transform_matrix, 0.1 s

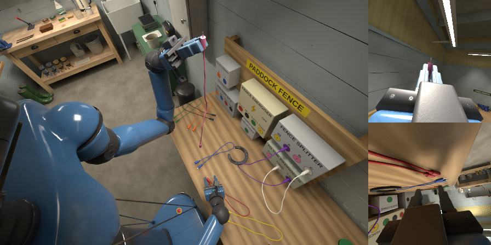R 383 104 57, 22 79 -57, -96 27 0, 42. L 449 244 773, 43 -76 49, -87 -49 0, 11. Base. Camera 277 -117 1024, 12 55 -83, 89 -42 -15
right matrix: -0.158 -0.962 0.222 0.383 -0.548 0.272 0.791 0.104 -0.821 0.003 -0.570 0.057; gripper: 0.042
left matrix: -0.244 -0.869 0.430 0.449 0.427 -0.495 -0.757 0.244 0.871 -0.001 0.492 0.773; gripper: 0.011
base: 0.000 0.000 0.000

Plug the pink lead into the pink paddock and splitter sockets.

right matrix: -0.158 -0.962 0.222 0.383 -0.548 0.272 0.791 0.104 -0.821 0.003 -0.570 0.058
left matrix: -0.245 -0.869 0.431 0.449 0.428 -0.495 -0.756 0.244 0.870 -0.001 0.493 0.775; gripper: 0.000
